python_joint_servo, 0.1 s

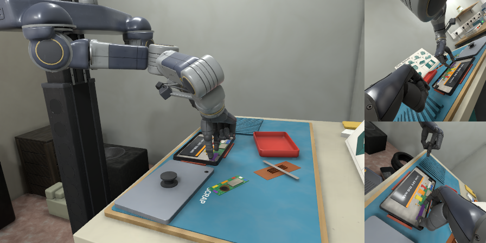R joints -37 82 94 80 -55 -110 -130, 495 -119 875, 0 0 -100, 0 100 0, 22, tips 15 22 124, 15 72 125, 6 44 71, -10 41 63, -22 40 57. L joints 85 64 -124 133 -14 -25 65, 404 88 925, 50 -35 -79, -64 45 -61, 0, tips 21 -44 80, 17 -47 124, 6 -44 75, -10 -40 66, -22 -39 60. Torso joints 527. Base. Camera 683 -716 1140, -40 87 -28, 91 40 -5
right.servo_j([-0.654, 1.434, 1.640, 1.401, -0.960, -1.915, -2.262])
right.gripper.move(0.022)
right.move_thumb(0.015, 0.022, 0.124)
right.move_index(0.015, 0.072, 0.125)
right.move_middle(0.006, 0.044, 0.071)
right.move_ring(-0.010, 0.041, 0.063)
right.move_little(-0.022, 0.040, 0.057)
left.servo_j([1.492, 1.116, -2.171, 2.329, -0.242, -0.434, 1.141])
left.gripper.move(0.000)
left.move_thumb(0.021, -0.044, 0.080)
left.move_index(0.017, -0.047, 0.124)
left.move_middle(0.006, -0.044, 0.075)
left.move_ring(-0.010, -0.040, 0.066)
left.move_little(-0.022, -0.039, 0.060)
torso.move(0.527)
base.move(0.000, 0.000, 0.000)

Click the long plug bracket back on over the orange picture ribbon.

right.servo_j([-0.651, 1.472, 1.654, 1.406, -1.004, -1.912, -2.271])
right.move_middle(0.006, 0.044, 0.073)
right.move_ring(-0.010, 0.041, 0.065)
right.move_little(-0.022, 0.039, 0.059)
left.servo_j([1.494, 1.114, -2.174, 2.327, -0.245, -0.432, 1.141])
left.move_thumb(0.021, -0.045, 0.080)
left.move_index(0.017, -0.048, 0.125)
left.move_ring(-0.010, -0.041, 0.067)
